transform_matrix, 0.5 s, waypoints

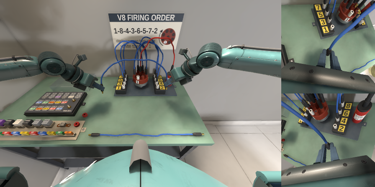R 499 -141 169, 41 37 -83, 49 -86 -14, 14. L 487 208 150, 41 -38 -83, -50 -86 14, 14. Base. Head 0 43. Camera 112 0 459, 73 0 -68, 0 -100 0
right matrix: 0.768 0.492 0.410 0.499 0.353 -0.859 0.370 -0.141 0.534 -0.139 -0.834 0.169; gripper: 0.014
left matrix: 0.765 -0.495 0.412 0.487 -0.352 -0.857 -0.376 0.208 0.539 0.142 -0.830 0.150; gripper: 0.014
base: 0.000 0.000 0.000
head: -0.001 0.751

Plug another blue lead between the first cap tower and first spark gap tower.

right matrix: 0.667 0.493 0.559 0.598 0.323 -0.867 0.380 -0.015 0.672 -0.073 -0.737 0.202; gripper: 0.000
left matrix: 0.662 -0.502 0.556 0.567 -0.324 -0.862 -0.391 0.147 0.676 0.079 -0.733 0.147; gripper: 0.000
